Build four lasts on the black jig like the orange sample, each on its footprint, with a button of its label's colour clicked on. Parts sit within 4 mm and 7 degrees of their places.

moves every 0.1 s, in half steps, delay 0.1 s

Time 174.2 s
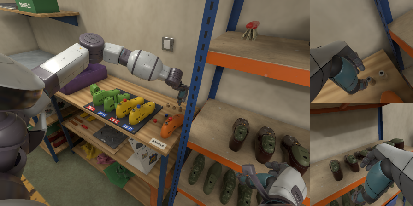C534 R582605317501572570597481518080t521508653i530608655m506608654e528593163 L550643467501600504450504413025t521465653i530419654m506419655e424555449

L500548500t500498500
L500544500t501494499i500502500m500502499e512516499
L500536500t500499500m500501500
L500520500t500498500i500501500m500502500
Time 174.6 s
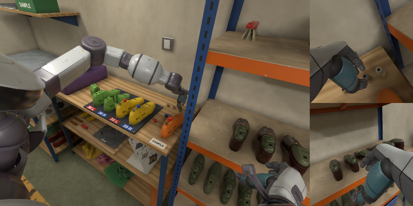C534 R582605317501572569597481518080t521508653i530608655m506608654e528593163 L550651467501600504450504413022t522462653i530420654m506420654e426559449

L500508500500500500500t500502500m500500501
Lt500502500
Lm500499500
Lt500500501m500503499
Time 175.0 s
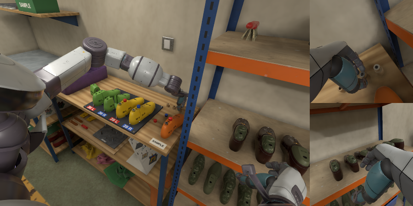C534 R582605317501572570597481518080t521508653i530608655m506608654e528593164 L550654467501600504450504413022t521463653i530421654m506421655e426560449

Lt500496500i500504500m500506499
Lt500496500i500507500m500505500
Lt500495500i500504500m500505500
Lt500499500
Lt500497499m500500499
